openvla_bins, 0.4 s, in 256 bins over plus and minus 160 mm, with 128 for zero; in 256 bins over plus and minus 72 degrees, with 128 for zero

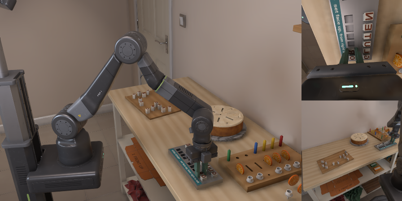R 193 279 1203, 4 91 42, 93 -18 31, 19. Base. Camera 802, -4 -91 -42

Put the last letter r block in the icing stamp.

128 128 128 128 128 128 79 128 128 128
